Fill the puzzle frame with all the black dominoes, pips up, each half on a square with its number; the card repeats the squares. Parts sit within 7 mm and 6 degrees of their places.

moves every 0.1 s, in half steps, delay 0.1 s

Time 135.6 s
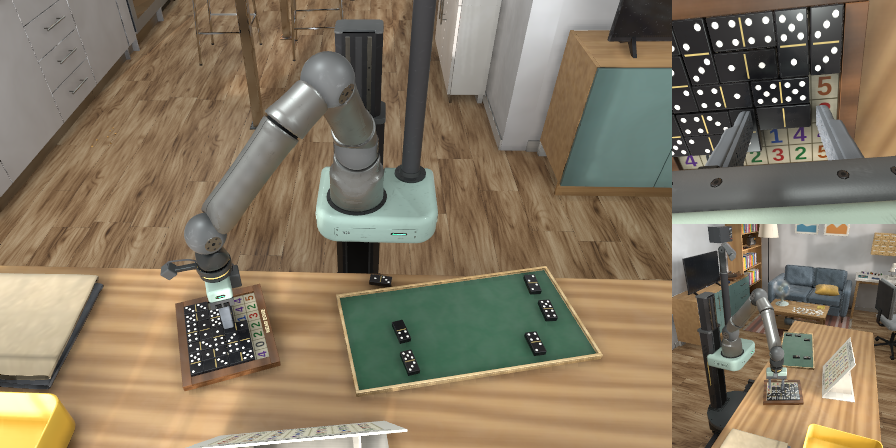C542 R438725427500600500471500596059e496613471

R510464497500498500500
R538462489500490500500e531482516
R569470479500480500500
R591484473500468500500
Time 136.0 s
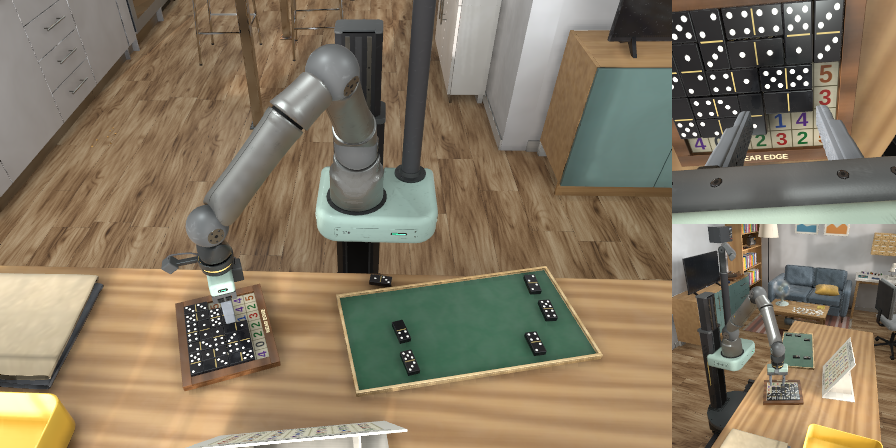C542 R441719425500600500467500595059e499610474

R599494471500458500500
R605500469502452499500
R605500469500448500500
R605500469500446500500
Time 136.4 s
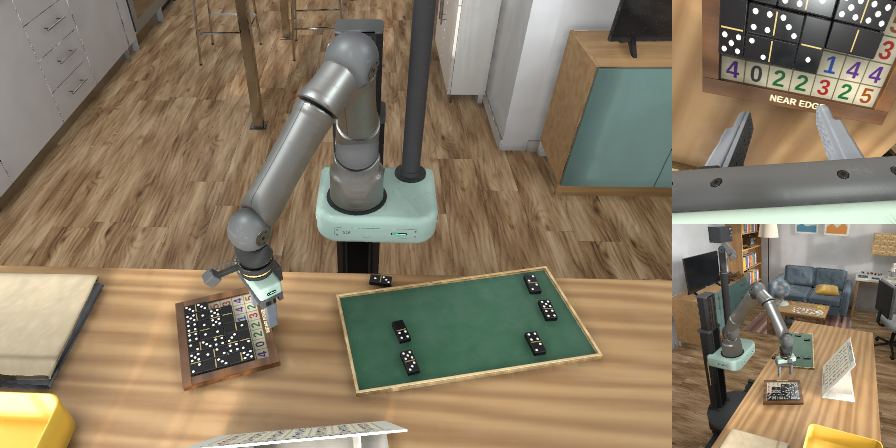C542 R463717419500600500441500580059e507606478

R605498469500446500500
R604500468500446500500
R604500468500448500500
R605500469500448500500
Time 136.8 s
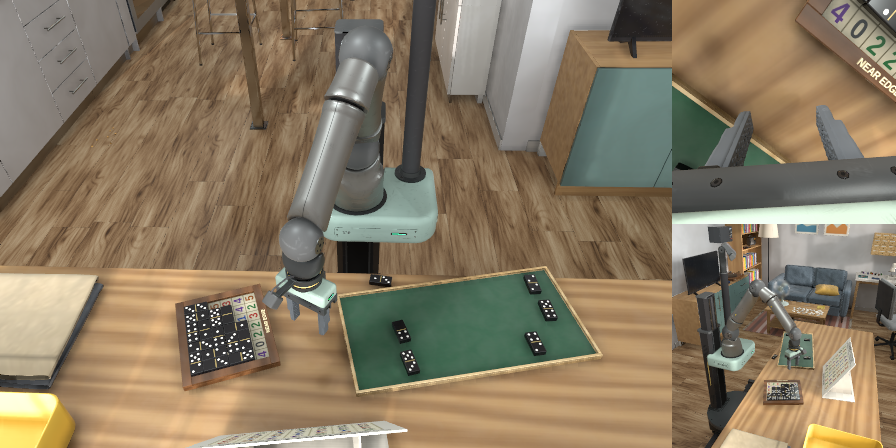C542 R486717412500600500413500549059e514605480

R604502470500448500500
R604502468502446499500
R605502469502448499500
R601502470499454498500
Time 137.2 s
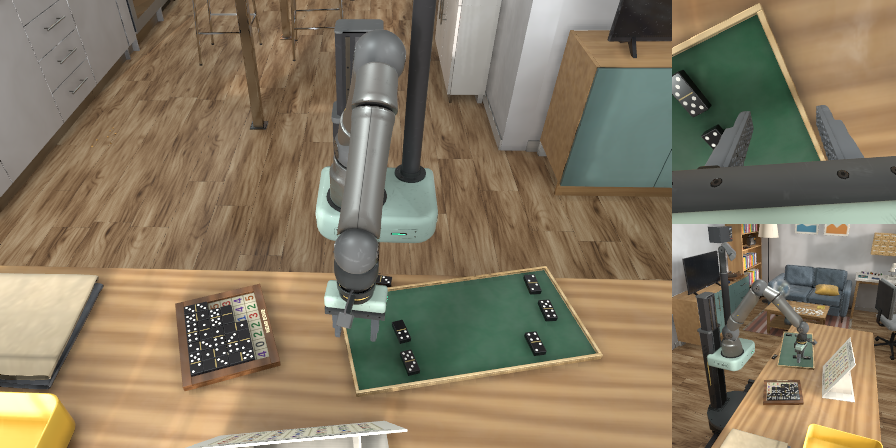C542 R513717403500600501400500505059e521608477

R593506472499460498500
R575512478500470500500e532518483
R552516485500480500500
R525510492
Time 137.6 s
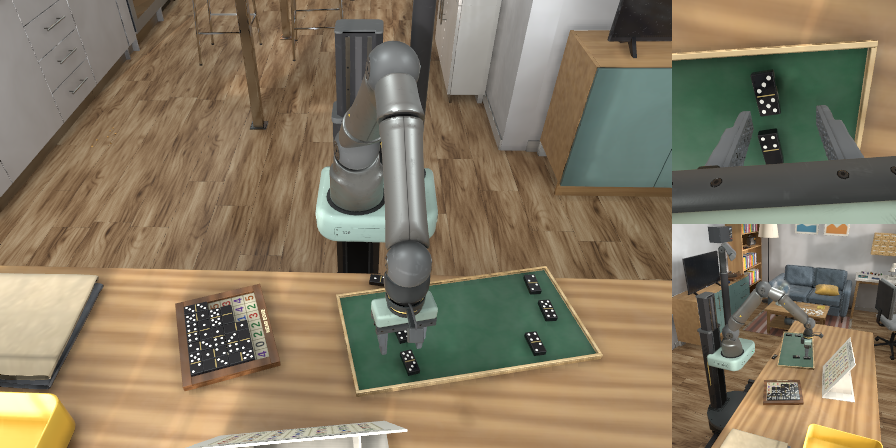C542 R530718398500600501402500479059e526611474

R505504497
hold
hold
R500520500500500500482
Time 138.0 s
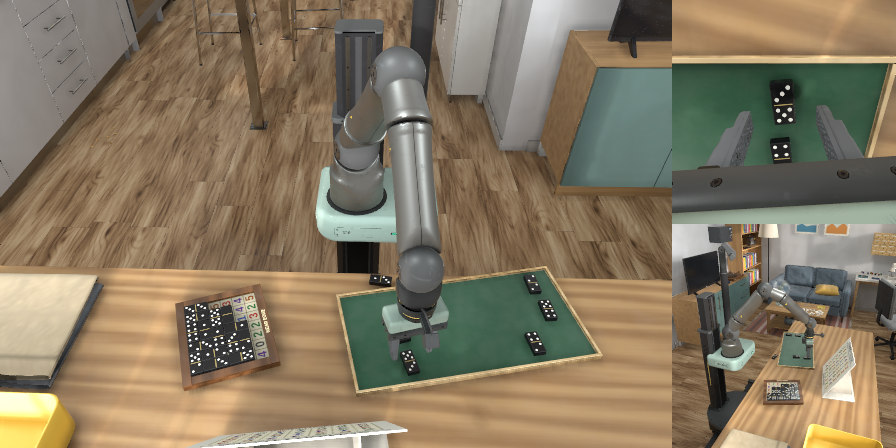C542 R533720397500600500403500476059e528612473

R503540501
R502542499
R500530500
R500516500
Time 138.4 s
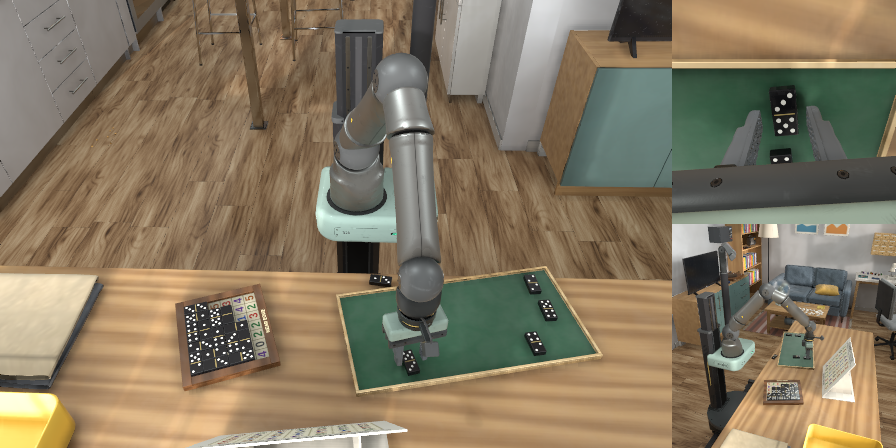C542 R533727397500600500403500476041e529615469

hold
hold
R500498500498498501475
hold
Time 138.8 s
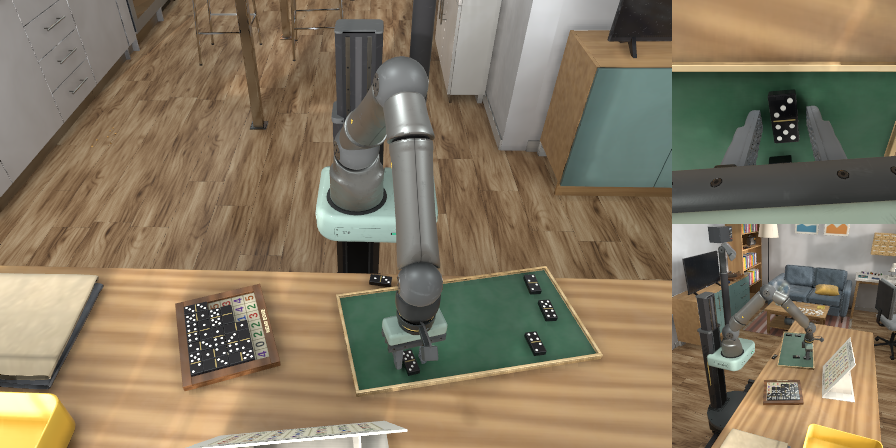C542 R534728397500600500403500476041e529615469

R500500500500500500500
hold
R500498500
R498482501
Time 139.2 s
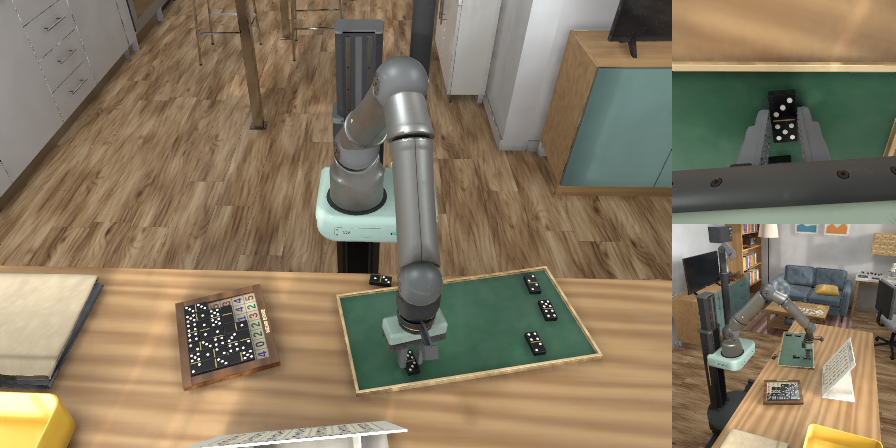C542 R534728397500600500403500475024e529615469

R492464502
R468456512500490500500
R439462523500480500500
R416476532500470500500
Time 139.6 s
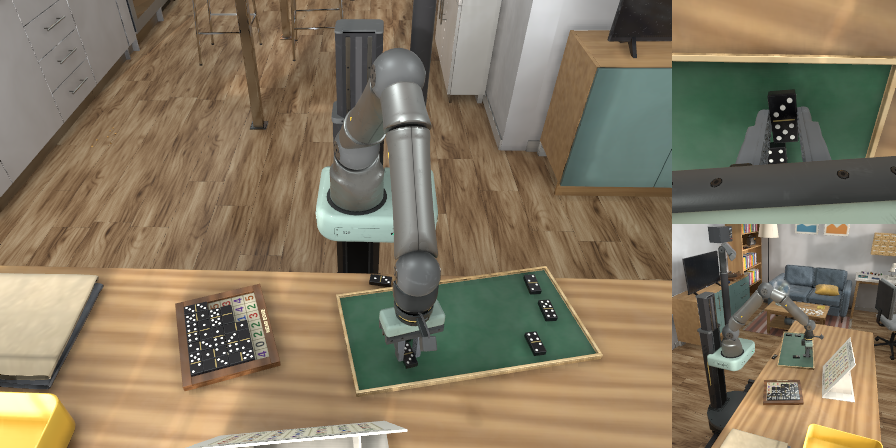C542 R528721399500600500405500470024e524610475

R404490534502460499500
R401498536502454499500
R399500537500452500500
R401500536498452501500
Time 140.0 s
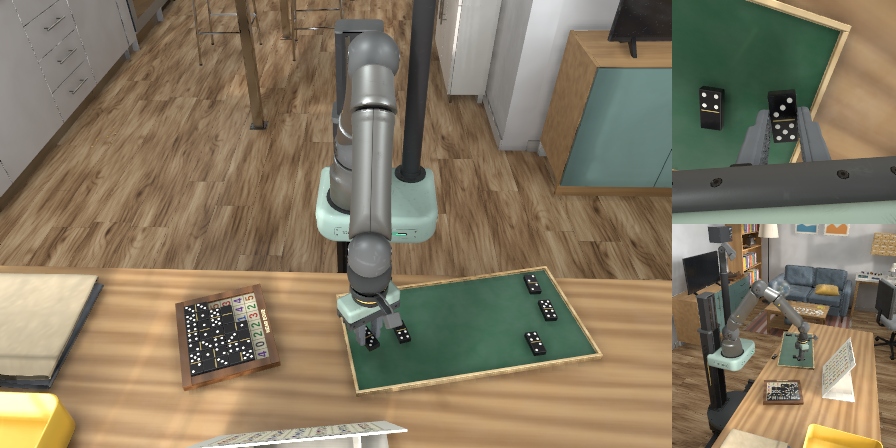C542 R510719406501600500416501446024e515606479

R401500536500450500500
R401500536501450502500
R401500536501450502500
R401500536500450500500
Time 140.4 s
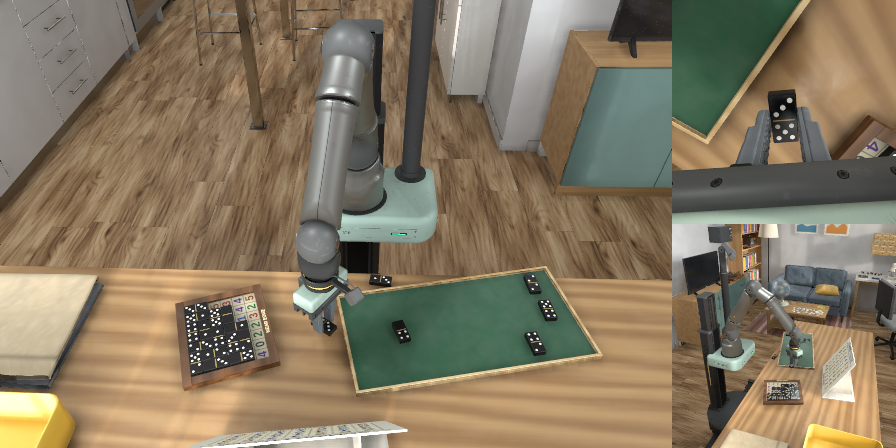C542 R488719415500600500442500418024e504603483

R401500536500450500500
R401500536500450500500
R401500536500450500500e463502513
R399500537501450502500
